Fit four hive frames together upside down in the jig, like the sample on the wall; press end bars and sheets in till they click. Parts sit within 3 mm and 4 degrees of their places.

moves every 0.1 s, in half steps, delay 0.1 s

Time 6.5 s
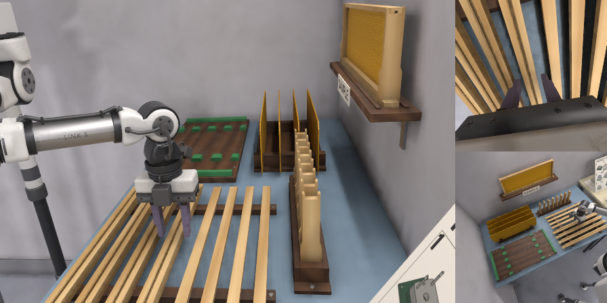C521 R467607412500600500599500487041e382541382

R500512500
hold
hold
R500500500500502500460
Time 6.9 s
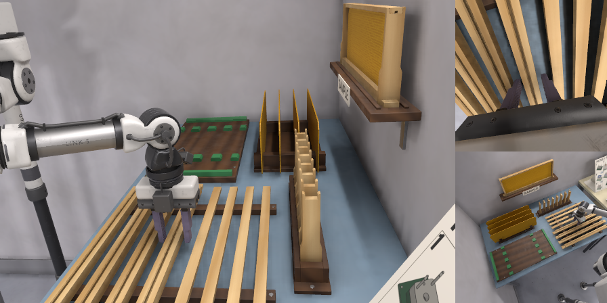C521 R467610412500600500599500487041e382543382

hold
hold
hold
hold
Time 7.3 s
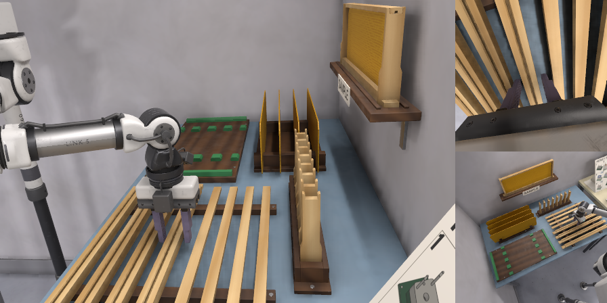C521 R467610412500600500599500486037e382543382

hold
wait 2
R500494500
R502472507e507480500
R504452521e514468501
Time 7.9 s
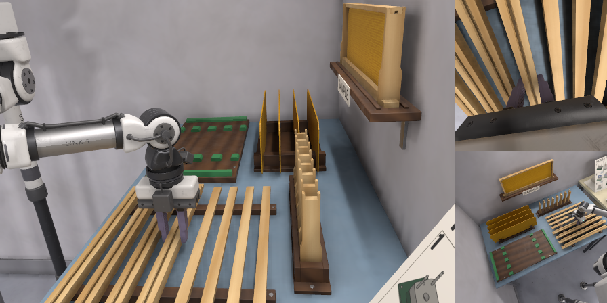C521 R467609412500600500599500486026e382543382

R512460557
R521478589
R527492606e569500515
R525498609e579500522
